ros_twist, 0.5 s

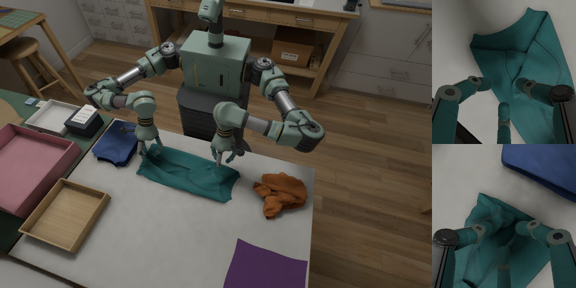R 460 -175 56, 36 -1 -93, -93 8 -36, 38, tips 0 -27 147, 23 13 147, -23 13 147. L 417 143 77, 21 -1 -98, 98 -1 21, 37, tips 0 27 147, 23 -13 147, -23 -13 147. Base. Camera 885 267 863, -56 -17 -81, -29 96 0

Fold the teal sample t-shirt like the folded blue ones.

right_twist: {linear: {x: -0.040, y: -0.003, z: 0.064}, angular: {x: 0.11, y: 0.38, z: -0.58}}
right_gripper: {position: 0.038}
right_thumb: {thumb_x: 0.000, thumb_y: 0.000, thumb_z: 0.000}
right_index: {index_x: 0.000, index_y: 0.000, index_z: 0.000}
right_middle: {middle_x: 0.000, middle_y: 0.000, middle_z: 0.000}
left_twist: {linear: {x: 0.000, y: -0.001, z: -0.001}, angular: {x: 0.00, y: 0.00, z: 0.00}}
left_gripper: {position: 0.037}
left_thumb: {thumb_x: 0.000, thumb_y: 0.000, thumb_z: 0.000}
left_index: {index_x: 0.000, index_y: 0.000, index_z: 0.000}
left_middle: {middle_x: 0.000, middle_y: 0.000, middle_z: 0.000}
cmd_vel: {linear: {x: 0.000, y: 0.000}, angular: {z: 0.000}}
